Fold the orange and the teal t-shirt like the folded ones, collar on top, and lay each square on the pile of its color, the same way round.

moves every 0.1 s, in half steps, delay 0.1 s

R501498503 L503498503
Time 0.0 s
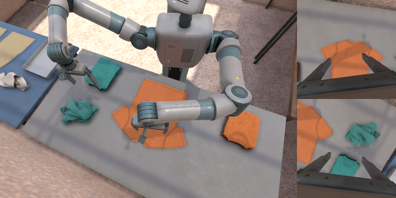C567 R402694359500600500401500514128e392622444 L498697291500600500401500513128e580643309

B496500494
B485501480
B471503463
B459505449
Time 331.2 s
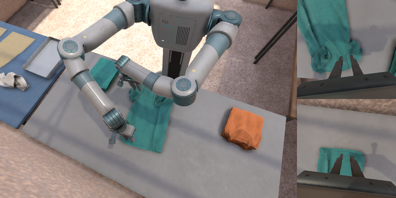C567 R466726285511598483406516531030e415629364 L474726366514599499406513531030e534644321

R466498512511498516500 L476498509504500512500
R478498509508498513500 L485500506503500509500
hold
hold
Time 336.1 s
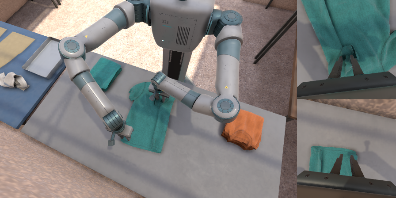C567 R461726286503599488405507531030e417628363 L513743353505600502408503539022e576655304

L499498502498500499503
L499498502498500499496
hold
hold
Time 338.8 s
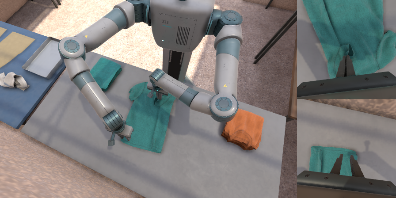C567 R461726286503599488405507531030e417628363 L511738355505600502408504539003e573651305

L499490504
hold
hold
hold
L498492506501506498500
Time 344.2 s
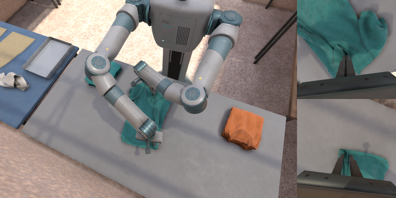C567 R498738280504599489401505516024e444637347 L502740365523597494435520573003e545651315

hold
hold
hold
hold
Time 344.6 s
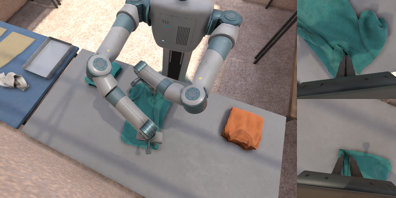C567 R498740280504599489401505515024e444638347 L502740365523597494435520573003e545651315

R499504504500500500497
R497510503500500500495
R494514504
R494516504
R495514503
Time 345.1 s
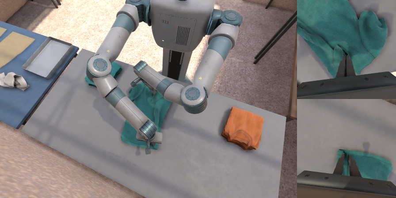C567 R497742280504599489401506515019e444639347 L502740365523597494435520573003e545651315

R497514503
R499514502
R501514503
hold
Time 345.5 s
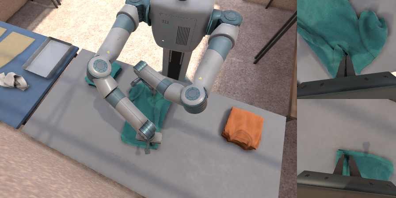C567 R497744280504599489401506516019e444641347 L502740365523597494435520573003e545651315

hold
hold
R501502503499500502496
hold
hold
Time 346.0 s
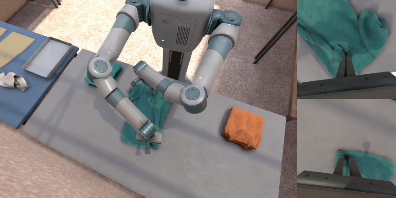C567 R497745280504599489401506516015e444641347 L502740365523597494435520573003e545651315

R499502502
R499502502500500500495
hold
R499502502500500500497
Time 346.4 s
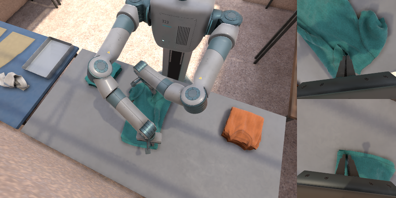C567 R497745280504599489401506515010e444641347 L502740365523597494435520573003e545651315

hold
R499502502500500500495
hold
hold
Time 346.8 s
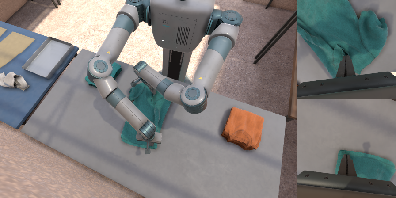C567 R497745280504599489401506515002e444641347 L502740365523597494435520573003e545651315

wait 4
R501496503
R504488501
R506482500
R509478499
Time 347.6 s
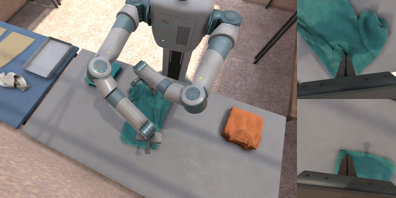C567 R497744280504599489401506515002e444641347 L502740365523597494435520573003e545651315

R509476499
R509476499
R506480500
R504488501
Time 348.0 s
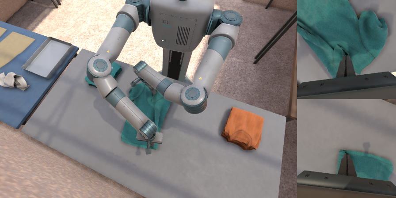C567 R498741280504599489401506515002e444639347 L502740365523597494435520573003e545651315

hold
hold
R504492501499502502500e512494496 L515484494499496502500
R506486500499504502500 L527468488501490504500
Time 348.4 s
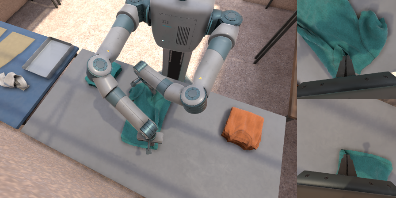C567 R498740280504599489401506516002e444638347 L502740365523597494435520573003e546651314

R511480499499506504500 L538456481500484506500
R513478498 L545452479502482507500
R511478497499506502500 L546452477502482507500
R512478496499506502500 L546454477502482507500
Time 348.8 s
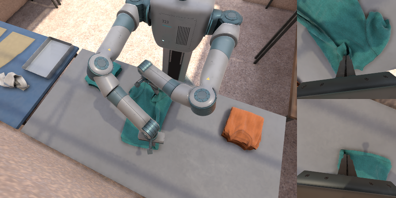C567 R500737279502599488402504518002e447636346 L508733362520598497428517567003e555646310

R512480496499506502500 L546454477501480509500
R514480496499506502500 L546456477501480509500
R514480496499506502500 L548456476500482506500
R516478497499506502500 L549456474500482506500
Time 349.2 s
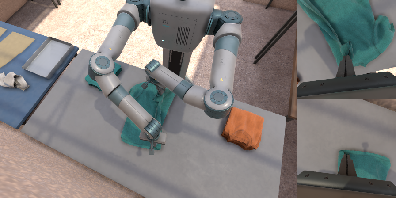C567 R502734278501599488402503522002e449634346 L515726358515599499420513559003e568641306

R516478497499506502500 L549456474500484506500
R516478495 L549454472502484507500
R516480495499504502500 L549456472502484507500
R517480493499504504500 L549460472502484507500e593472493
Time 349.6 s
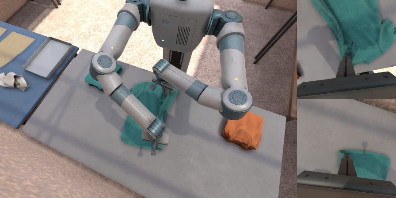C567 R504731277500599488403503524002e451632345 L523719353511599501415509552003e582637303

R519484494499506504500 L547468473500484506500
R519488494 L544476475500484506500
R519494494499506502500 L542490476500484506500
R519500494 L539502477501486504500
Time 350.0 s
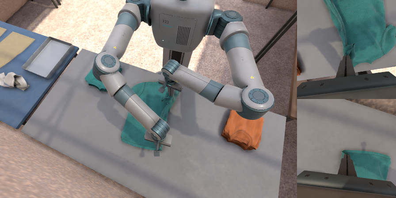C567 R507729276498599487404501527002e455632344 L530715349507600502411506544003e595634303

R520504492497504501500 L538514481501486504500
R520510492497504501500 L537522483501488504500
R520512492497504501500 L535528484501488504500
R519516494499504502500e534516492 L535532484500488506500
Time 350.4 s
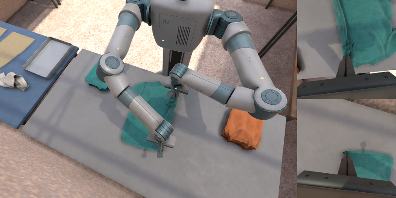C567 R511731274497599487404501529002e459633343 L536718346504600503408503538003e606636303

R519516494499504502500 L532532485501488504500
R519516494 L532532487501488504500
R518516496 L529530489
R516514495500502500500 L528528491499494502500
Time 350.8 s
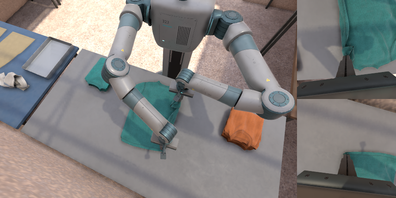C567 R514733273496599487405500531002e464635342 L541723343502600504405500532003e615641304

R516514495 L527526490
R516514495 L526524492
R514514496 L526524492
R516514497 L526522492
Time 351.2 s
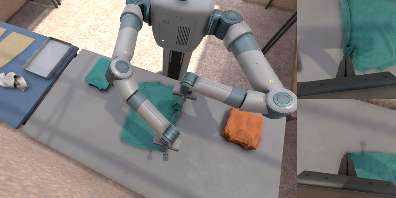C567 R516736272495599487405500531002e467638341 L546728341501600504405500531003e621644306

R514514496 L523522493
R514514496 L521522494
L515516499
hold
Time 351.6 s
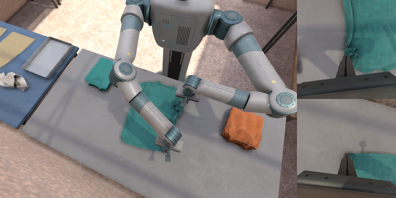C567 R519739271495599487405500531002e470641341 L549731340501600504405500531003e625647307

L502502501
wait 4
R497498503 L497498503
hold
hold
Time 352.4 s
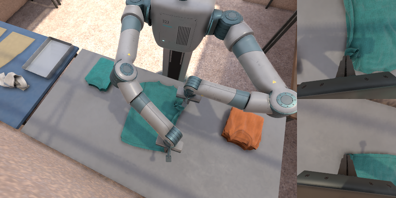C567 R519739271495599487405500531002e470641341 L550732340501600503405500531003e625647307

hold
hold
R492490504497500497500 L490482505498502499500
R488484504496500494500 L480468508499502497500e470474490
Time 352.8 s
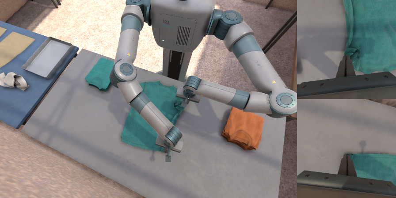C567 R519739271496599487405500531002e470641341 L549731340501600503405500531003e625647307

R483478507495500490500 L473456512497502495500
R480478508495500490500 L470454513498502493500
R480478508495500490500 L470458513498502493500
R483480507495502490500 L470462513498502493500
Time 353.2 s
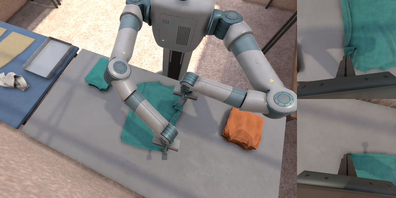C567 R516736271501599484405506531002e462638342 L545725341504600502406503533003e617641305

R483482507496502488500 L468468515498502493500
R483486507494502487500 L466470514496504492500
R481486506494500487500e451494513 L465474516
R480488508494500487500e451494515 L463476515496504492500
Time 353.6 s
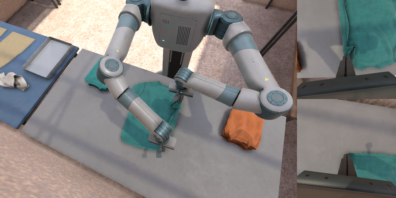C567 R513734272507598481406513532002e455636344 L540720343508600501406507534003e607637303

R480488508494500485500e453494514 L465480516496502492500
R482492509492502485500e451504513 L463486515496504492500
R481496506492502485500e448510516 L463496517496504492500
R480500508491502484500e446512518 L461506516497504491500
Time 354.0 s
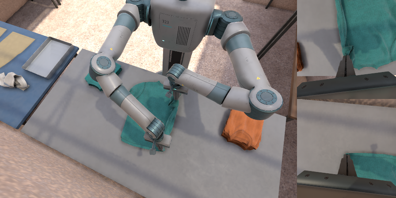C567 R510732273514596477407521532002e447635346 L534718345512599499407512536003e597635303

R480504508491500482500 L458518518495504490500
R478508508491500482500 L458528520495504490500
R478512508491500482500 L456536519495504490500
R480514508491502482500 L458540518495504490500
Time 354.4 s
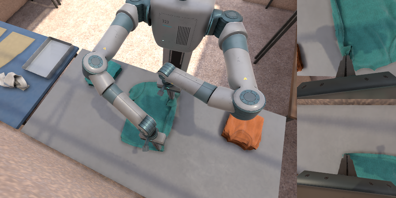C567 R507734274523593473410531530002e438637349 L528722348518598496409518538003e583637303

R480514508489502482500 L459540516495504490500
R482514509489502482500 L461538516495504490500
R482512509491500484500 L465536516496504492500
R484512509492500485500 L467532516496504492500
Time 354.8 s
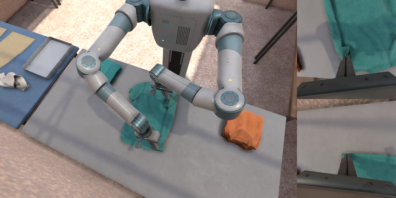C567 R504736274531589467414541529002e429641353 L521728350523597493411524539003e571641305

R485512508494500487500 L470530515496504494500
R487512508494500487500 L470528513496504494500
R487512508494502487500 L471528511496502494500
R487512508494502487500 L473526512498502493500
